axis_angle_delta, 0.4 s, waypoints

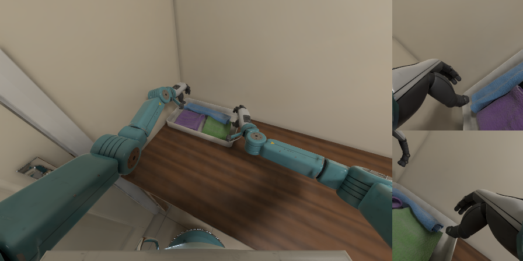R 643 -199 894, 69 10 -72, 72 -17 67, 46, tips 15 17 124, 21 77 125, 4 78 125. L 768 56 930, 44 -23 -87, -80 34 -50, 43, tips 15 -18 125, 21 -76 125, 4 -76 125. Base. Head 0 49. Camera 149 0 1354, 66 0 -75, 0 -100 0

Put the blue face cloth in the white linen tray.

right position: -0.1 -0.1 0.4; rotation: 0.01 0.71 0.70 0.8; gripper: 5.0; thumb: 0.0 -0.3 0.0; index: 0.0 0.3 0.0; middle: 0.0 0.3 0.0
left position: 0.0 0.0 0.0; gripper: 4.4; thumb: 0.0 0.0 0.0; index: 0.0 0.0 0.0; middle: 0.0 0.1 0.0
base: 0.0 0.0 0.0
head: 0.1 0.0
